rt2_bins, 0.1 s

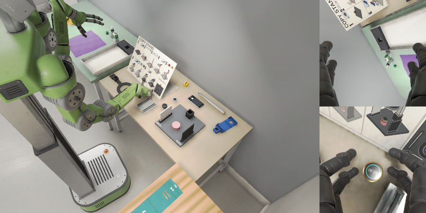R 571 125 26, 49 43 -76, 66 -75 0, 52, tips 18 -34 147, 18 34 146, -18 34 147, -18 -34 147. L 386 445 440, 61 10 -79, -76 38 -53, 126, tips 18 74 147, 18 -74 147, -18 -74 147, -18 74 147. Base. Camera 113 -837 1203, 32 53 -79, 86 -52 0

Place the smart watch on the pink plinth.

0 128 128 128 128 128 128 157 128 130 128 128 125 128 128 126 128 128 131 128 128 128 128 128 128 128 0 128 128 128 128 128 128 128 128 128 128 128 128 128 128 128
